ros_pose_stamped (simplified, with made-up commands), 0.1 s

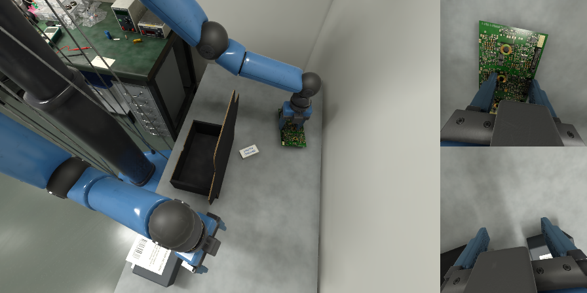R 556 -187 156, 26 0 -97, 1 -100 0, 94. L 623 343 35, 0 0 -100, -92 -39 0, 58. Base. Camera 606 -190 733, -24 41 -88, 89 45 -4
right_pose: {position: {x: 0.5563, y: -0.1871, z: 0.1557}, orientation: {x: 0.992, y: 0.005, z: 0.129, w: 0.001}}
right_gripper: {position: 0.0940}
left_pose: {position: {x: 0.6231, y: 0.3431, z: 0.0351}, orientation: {x: 0.832, y: -0.554, z: -0.001, w: 0.000}}
left_gripper: {position: 0.0578}
base: {forward: 0.0000, left: 0.0000, turn_left: 0.000}

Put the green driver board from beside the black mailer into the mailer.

right_pose: {position: {x: 0.5560, y: -0.1872, z: 0.1559}, orientation: {x: 0.992, y: 0.005, z: 0.129, w: 0.001}}
left_pose: {position: {x: 0.6204, y: 0.3424, z: 0.0619}, orientation: {x: 0.835, y: -0.550, z: 0.001, w: -0.006}}
left_gripper: {position: 0.0551}
